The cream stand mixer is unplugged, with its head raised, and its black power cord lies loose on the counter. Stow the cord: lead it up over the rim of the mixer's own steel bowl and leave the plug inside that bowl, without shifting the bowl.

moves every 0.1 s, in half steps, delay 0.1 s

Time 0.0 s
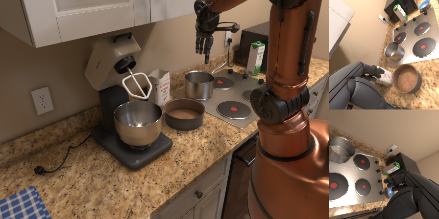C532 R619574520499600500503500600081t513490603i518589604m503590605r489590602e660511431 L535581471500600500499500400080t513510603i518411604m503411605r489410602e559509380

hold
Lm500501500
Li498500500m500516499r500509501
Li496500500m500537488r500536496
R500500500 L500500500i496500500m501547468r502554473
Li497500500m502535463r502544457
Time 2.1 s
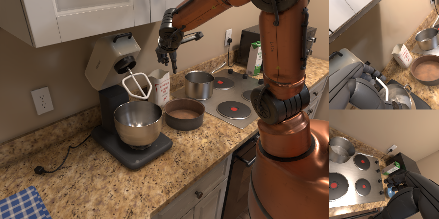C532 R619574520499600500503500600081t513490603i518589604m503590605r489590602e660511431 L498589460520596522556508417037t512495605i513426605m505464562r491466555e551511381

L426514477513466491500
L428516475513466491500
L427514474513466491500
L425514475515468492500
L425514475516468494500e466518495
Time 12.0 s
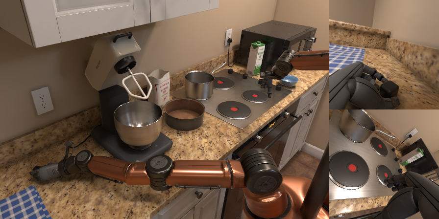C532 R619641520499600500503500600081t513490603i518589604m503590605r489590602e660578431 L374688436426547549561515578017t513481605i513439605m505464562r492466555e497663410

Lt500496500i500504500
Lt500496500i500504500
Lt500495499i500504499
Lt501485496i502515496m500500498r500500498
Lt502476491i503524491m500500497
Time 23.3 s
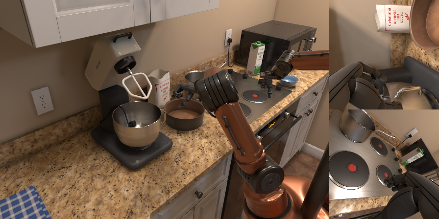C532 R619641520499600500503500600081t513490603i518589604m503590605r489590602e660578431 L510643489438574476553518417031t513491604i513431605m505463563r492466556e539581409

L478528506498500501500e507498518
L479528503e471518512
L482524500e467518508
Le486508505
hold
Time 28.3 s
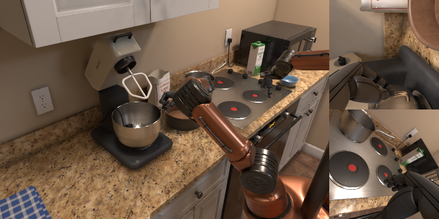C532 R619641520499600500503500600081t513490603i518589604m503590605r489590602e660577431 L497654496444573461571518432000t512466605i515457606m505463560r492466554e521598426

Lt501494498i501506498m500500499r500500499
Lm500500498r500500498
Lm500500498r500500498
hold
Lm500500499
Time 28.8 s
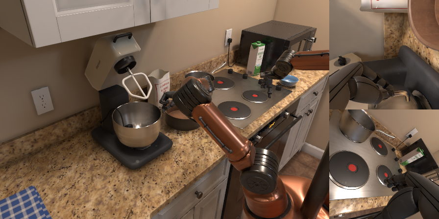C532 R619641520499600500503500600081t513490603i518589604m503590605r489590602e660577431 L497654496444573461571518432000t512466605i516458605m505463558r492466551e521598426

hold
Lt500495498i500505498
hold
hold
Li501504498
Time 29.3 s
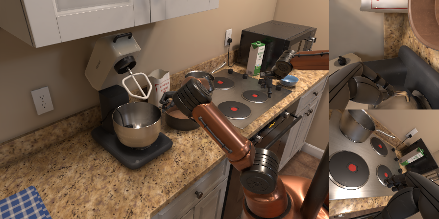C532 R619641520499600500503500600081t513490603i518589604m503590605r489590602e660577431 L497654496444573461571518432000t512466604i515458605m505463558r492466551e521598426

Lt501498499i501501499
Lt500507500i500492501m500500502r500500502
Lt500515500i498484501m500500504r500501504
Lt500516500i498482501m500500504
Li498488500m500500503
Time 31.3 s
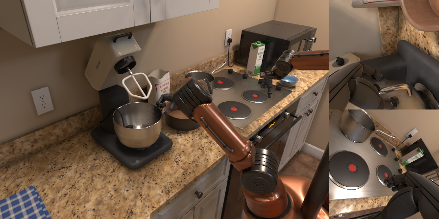C532 R619641520499600500503500600081t513490603i518589604m503590605r489590602e660577431 L494655492440567456569514429017t512482604i513440605m505464562r492467555e521597424

hold
hold
hold
hold
hold
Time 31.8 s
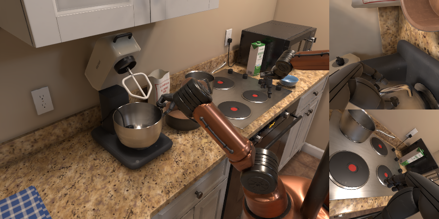C532 R619641520499600500503500600081t513490603i518589604m503590605r489590602e660577431 L494655492440567456569514429017t512482604i513440605m505464562r492467555e521597424

hold
L502496499t500496500i500503500
L503492500
L503494500i500503500
Lt500497500i500504500
Lt500497500
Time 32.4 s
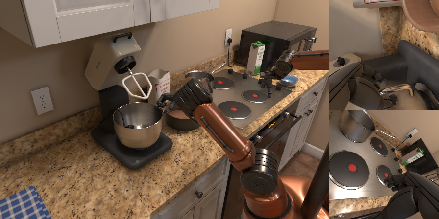C532 R619641520499600500503500600081t513490603i518589604m503590605r489590602e660577431 L494654492440567456569514429011t512478604i513443605m505464562r492467555e522597424

Lt500497500i500504500
Lt500497500i500504500
Lt500497500i500504500
Lt500497500i500504500
Lt500497500i500504500
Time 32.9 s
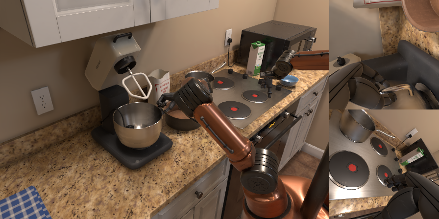C532 R619641520499600500503500600081t513490603i518589604m503590605r489590602e660577431 L494654492440567456569514429004t512474604i513449605m505464562r492467555e522597424

Lt500496500i500504500
Lt500496500i500504500
Lt500496500i500504500
Lt500496500i501505500
Lt500499500
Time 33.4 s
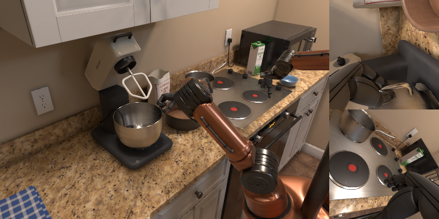C532 R619641520499600500503500600081t513490603i518589604m503590605r489590602e660577431 L494654492440567456569514429000t512469604i514455606m505464562r492467555e522597424

Lt501491497i502509496m500500499r500500499
Lt503479491i504520489m500500497r500500498
Lt505469482i506527481r500500497
Lt505471483i505524483m500500497
Lt505478489i503517490m500500497r500500498
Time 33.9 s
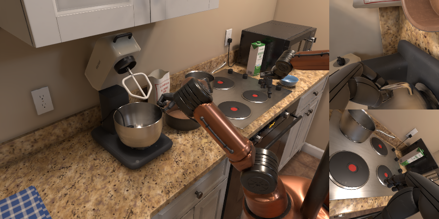C532 R619641520499600500503500600081t513490603i518589604m503590605r489590602e660577431 L494654492440567456569514429000t508463602i515462602m505463558r492466552e522597424

Lt507482492i503515492r500500498
Lt508482492m500500498r500500498
Lt508481491i503517490m500500498r500500498
Lm500500498r500500498
Lt508485494i502512494m500500498r500499498
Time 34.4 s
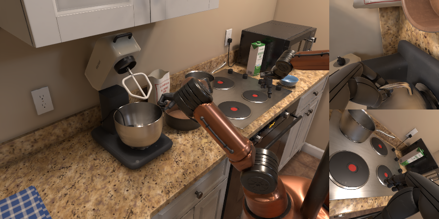C532 R619641520499600500503500600081t513490603i518589604m503590605r489590602e660577431 L494654492440567456569514429000t508463602i515462603m505463555r492466549e522597424

Lm500500498r500499498
L500500503t509483493i503514493m500499498
L500502506503502500500r500499499
L498502507504502502500t509483492i503515492
L500500506504502502500t509482492r500499499
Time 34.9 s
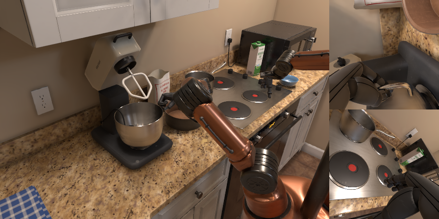C532 R619641520499600500503500600081t513490603i518589604m503590605r489590602e660577431 L494654493440568458568516428000t508463602i515462603m505462552r492465547e521597424

L500500506504502502500t509481491i503515492r500499499
L500502506503502503500t510480490i503516491
hold
L500500503t510480490i503516491
Lt510479489i503517490
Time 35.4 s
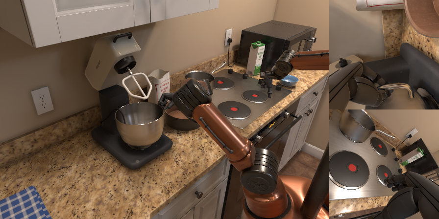C532 R619641520499600500503500600081t513490603i518589604m503590605r489590602e660577431 L494654494438567460567518428000t508462602i515462603m505462552r492464546e521598425

hold
Lt511478488i504518489
Lt511477488
Lt512477487
Lt512476487i504518489
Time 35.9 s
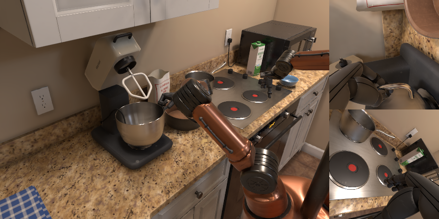C532 R619641520499600500503500600081t513490603i518589604m503590605r489590602e660577431 L494654494438567460567518428000t508462602i515463603m505462552r492464546e521598425

Lt512476486
Lt512475485i504519488
hold
Lt509483492i503513493
Lt502496499i500503499
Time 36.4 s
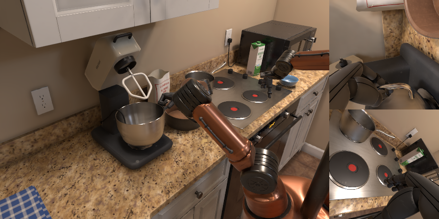C532 R619641520499600500503500600081t513490603i518589604m503590605r489590602e660577431 L494654494438567460567518428000t507462602i515463603m505461552r492464546e521598425

Lt500502500i500498500
Lt501503500i500497500
Lt502506500i499492500m500500501r500500501
Lt504519502i498479502m500501505r500501504
Lt505518502i498480502m500501504r500501505
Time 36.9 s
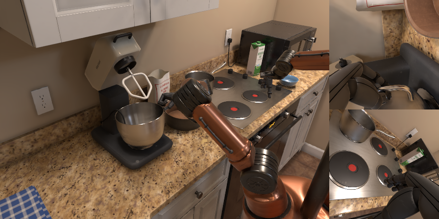C532 R619641520499600500503500600081t513490603i518589604m503590605r489590602e660577431 L494655494438567460567518428000t508471603i514453604m506462554r492464548e521598425

Lt504513502i499485502m500500504r500501504
Lm500500502r500501504
Lm500500505r500501504
Lt501501500
Li500499500m500501504
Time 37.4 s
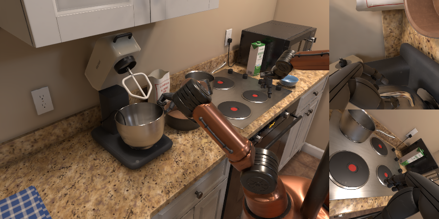C532 R619641520499600500503500600081t513490603i518589604m503590605r489590602e660577431 L494654494438567460567518428021t512484604i513438606m506463561r492466555e521598425

Lr500500501
hold
Lt501500500
hold
hold
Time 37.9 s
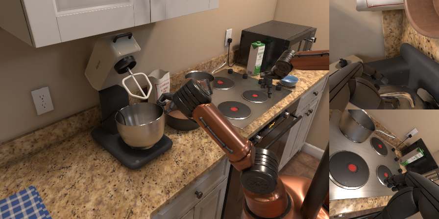C532 R619641520499600500503500600081t513490603i518589604m503590605r489590602e660577431 L494654494438567460567518428021t512484604i513437606m506464563r492466555e521598425

hold
hold
Lr500501501
hold
Lt502499501
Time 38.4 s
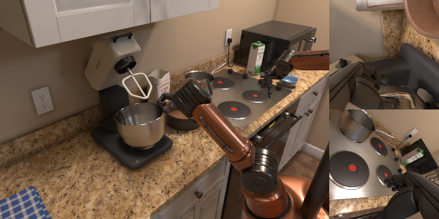C532 R619641520499600500503500600081t513490603i518589604m503590605r489590602e660577431 L494654494438567460567518428021t512485604i513437606m506464563r492467556e521598425

hold
hold
Lt501499500
hold
Lt500499499r500499500
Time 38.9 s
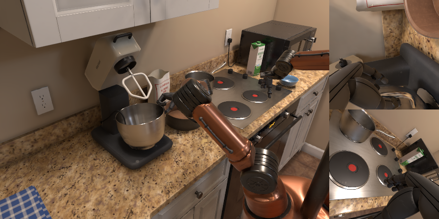C532 R619641520499600500503500600081t513490603i518589604m503590605r489590602e660577431 L494654494438567460567518428021t513485605i513437606m506464563r492467556e521598425

hold
Lt500498499
hold
hold
Lt500499500
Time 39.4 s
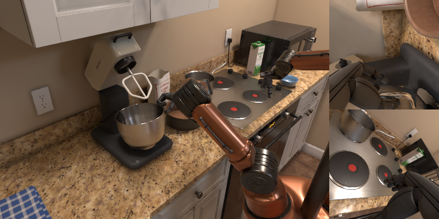C532 R619641520499600500503500600081t513490603i518589604m503590605r489590602e660577431 L494654494438567460567518428021t513484604i513437606m506464563r492466556e521598425

hold
hold
Lt500499500r500501500
hold
hold
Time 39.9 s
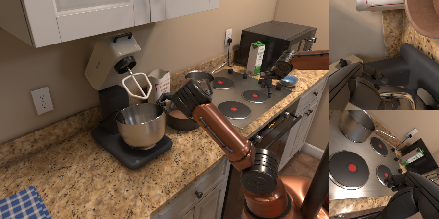C532 R619641520499600500503500600081t513490603i518589604m503590605r489590602e660577431 L494654494438567460567518428021t513484604i513437606m506464563r492466556e521598425

Lt500499500
hold
hold
hold
hold
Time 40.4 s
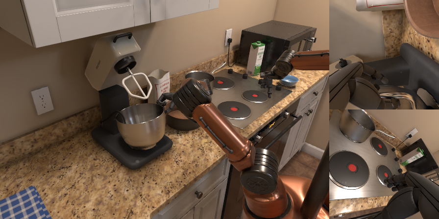C532 R619641520499600500503500600081t513490603i518589604m503590605r489590602e660577431 L494654494438567460567518428021t513485604i513437606m506464563r492467556e521598425

hold
hold
Lt500499500r499500499
hold
Lt500500501
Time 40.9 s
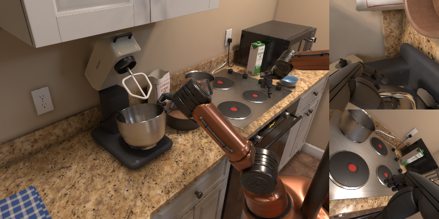C532 R619641520499600500503500600081t513490603i518589604m503590605r489590602e660577431 L494654494438567460567518428020t513484604i513437606m506464563r491467555e521598425

Lt500501500r501500500
Lr501500501
hold
hold
hold
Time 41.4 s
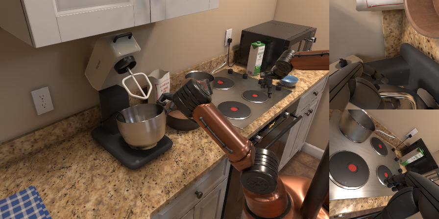C532 R619641520499600500503500600081t513490603i518589604m503590605r489590602e660577431 L494654494438567460567518428021t513485604i513437606m506464563r492467556e521598425

hold
hold
Lt500499500
hold
hold
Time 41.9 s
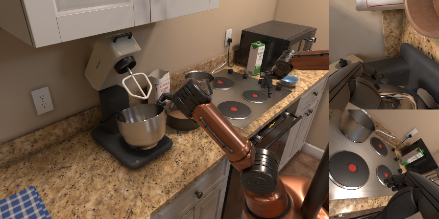C532 R619641520499600500503500600081t513490603i518589604m503590605r489590602e660577431 L494654494438567460567518428021t513485604i513437606m506464563r492467556e521598425

hold
hold
hold
hold
hold
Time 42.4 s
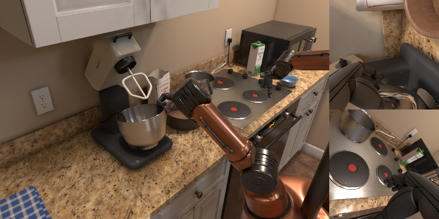C532 R619641520499600500503500600081t513490603i518589604m503590605r489590602e660577431 L494654494438567460567518428021t513484604i513437606m506464563r492467556e521598425

hold
hold
hold
hold
hold
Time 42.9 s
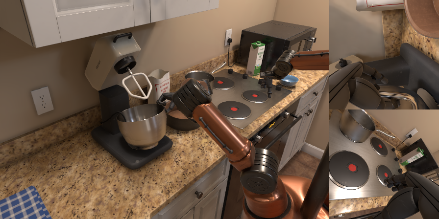C532 R619641520499600500503500600081t513490603i518589604m503590605r489590602e660577431 L494654494438567460567518428021t513484604i513437606m506464563r492467556e521598425

hold
Lt500499500i500502500
Lt500495500i500507500
hold
Lt500498500i500507499
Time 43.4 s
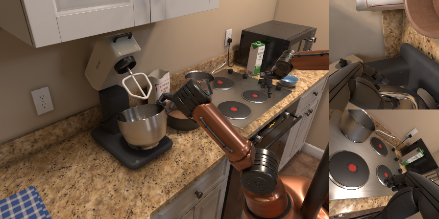C532 R619641520499600500503500600081t513490603i518589604m503590605r489590602e660577431 L494654494438567460567518428015t512481604i513443606m506464563r492467556e521598425

Lt500502500i500507500
Lt500502500i500506500
Li500505500
Li501507500
Li501506500
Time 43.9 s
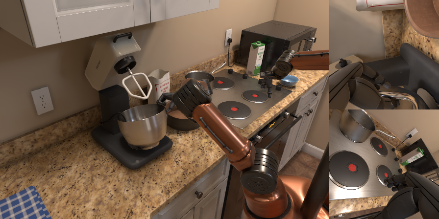C532 R619641520499600500503500600081t513490603i518589604m503590605r489590602e660577431 L494654494438567460567518428013t512483605i513452606m506464563r492467556e521598425

Li501507499
Lt501492499i501507497m500500499r500500499
Lt503476494i504519490m500500498r500500498
Lt505462484i507529478m500500497r500500497
Lt507459477i508529473
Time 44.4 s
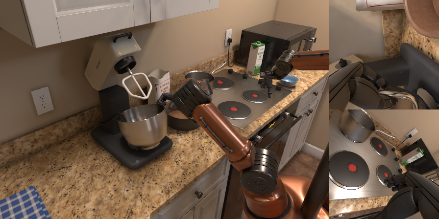C532 R619641520499600500503500600081t513490603i518589604m503590605r489590602e660577431 L494655494438567460567518428000t510473602i516469599m505462561r492466553e521598425

Lt506466482i505520482m500500497r500500498
Lt507474488i504515489r500500498
Lt509473484i503513489m500500498r500499498
Lm500500498r500499498
Lt509473484i503515487m500500498r500499498
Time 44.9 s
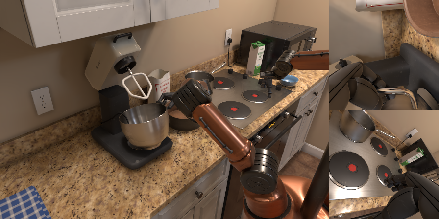C532 R619641520499600500503500600081t513490603i518589604m503590605r489590602e660577431 L494654494438567459567518428000t508460597i518479593m505458558r491465549e521598425

Lt508478488i503514487r500499498
Lt508481490i503513486
Lt508483492i504514485r500500499
hold
Li503512488
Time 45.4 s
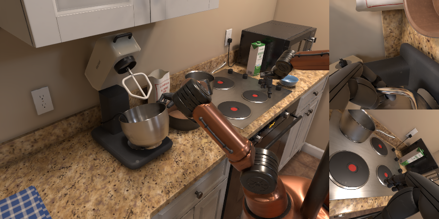C532 R619641520499600500503500600081t513490603i518589604m503590605r489590602e660577431 L494654494438567460567518428000t509457596i519481592m505456557r491464547e521598425

Lt508482490
hold
Lt508483491i503513486
hold
hold
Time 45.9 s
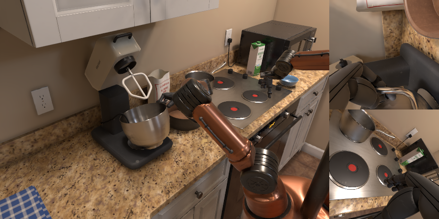C532 R619641520499600500503500600081t513490603i518589604m503590605r489590602e660577431 L494654494438567460567518428000t509457596i519481592m505456557r491464547e521598425

hold
Li503512487
hold
hold
Li503512488
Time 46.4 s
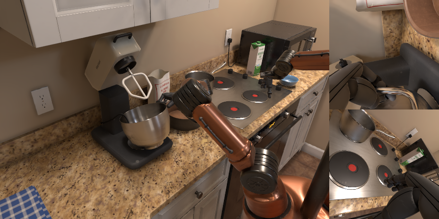C532 R619641520499600500503500600081t513490603i518589604m503590605r489590602e660577431 L494654494438567460567518428000t508457596i519482591m505456557r491464547e521598425

hold
hold
Li503513486
Li504515485
L499500498503500500500
